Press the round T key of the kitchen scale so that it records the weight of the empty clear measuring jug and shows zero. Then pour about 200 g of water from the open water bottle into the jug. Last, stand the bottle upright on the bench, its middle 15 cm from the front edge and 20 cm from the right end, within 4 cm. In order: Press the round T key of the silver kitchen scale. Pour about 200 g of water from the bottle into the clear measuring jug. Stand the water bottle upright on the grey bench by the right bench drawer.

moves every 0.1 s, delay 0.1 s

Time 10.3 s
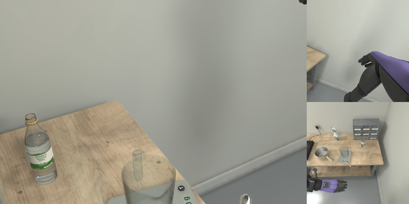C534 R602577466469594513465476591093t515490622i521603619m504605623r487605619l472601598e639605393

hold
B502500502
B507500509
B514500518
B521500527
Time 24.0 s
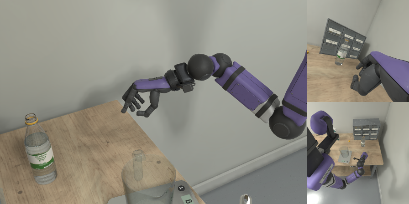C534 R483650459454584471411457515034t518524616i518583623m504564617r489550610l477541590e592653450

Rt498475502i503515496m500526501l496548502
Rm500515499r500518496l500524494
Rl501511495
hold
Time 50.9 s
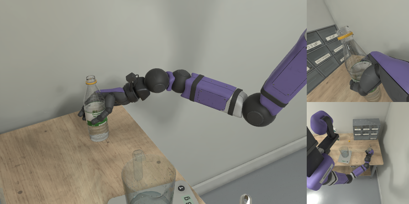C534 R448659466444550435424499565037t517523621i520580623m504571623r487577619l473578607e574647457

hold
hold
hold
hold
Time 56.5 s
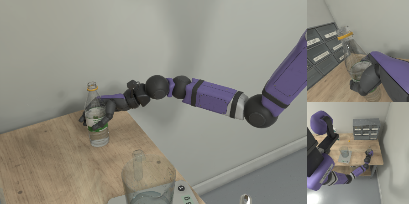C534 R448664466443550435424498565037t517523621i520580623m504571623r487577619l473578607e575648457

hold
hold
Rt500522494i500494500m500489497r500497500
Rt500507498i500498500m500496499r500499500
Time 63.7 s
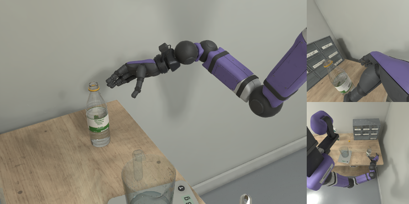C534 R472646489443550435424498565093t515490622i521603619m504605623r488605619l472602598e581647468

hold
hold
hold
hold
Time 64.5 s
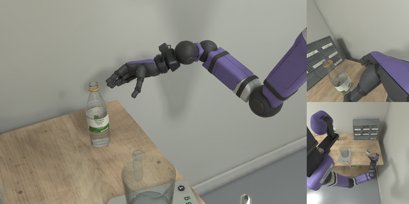C534 R472646489443550435424498565093t515490622i521603619m504605623r488605619l472602598e581647468

hold
hold
hold
hold
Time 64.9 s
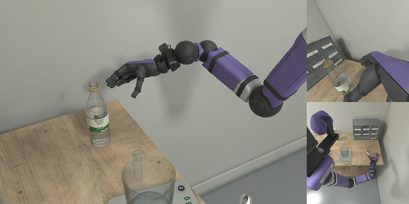C534 R472646489443550435424498565093t515490622i521603619m504605623r488605619l472602598e581647468

hold
hold
hold
hold
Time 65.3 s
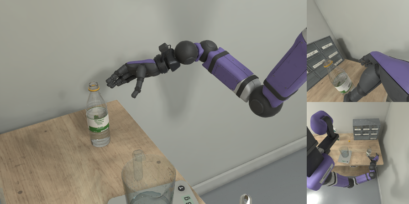C534 R472646489443550435424498565093t515490622i521603619m504605623r488605619l472602598e581647468

hold
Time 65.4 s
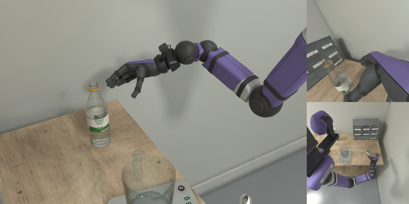C534 R472646489443550435424498565093t515490622i521603619m504605623r488605619l472602598e581647468

hold
hold
hold
hold
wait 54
done
